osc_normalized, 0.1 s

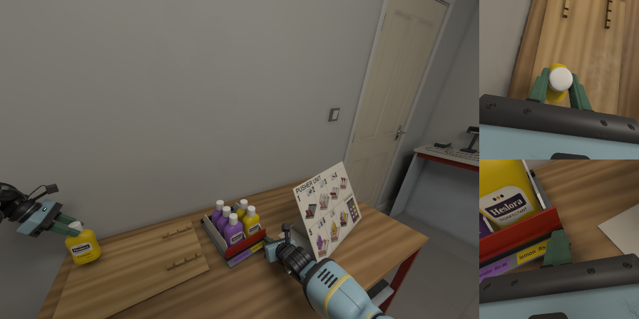R 719 51 826, 72 51 -46, 57 -82 -2, 0. L 467 674 969, 42 -46 -78, -74 -67 -1, 31. Base. Head 15 23. Camera 171 24 1411, 89 24 -38, 26 -97 0

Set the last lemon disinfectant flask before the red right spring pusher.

[0.000, 0.000, 0.000, 0.000, 0.000, 0.000, 1.00, -0.011, -0.092, 0.084, -0.005, -0.002, 0.002, 1.00, 0.000, 0.000, 0.000, 0.000, 0.000]
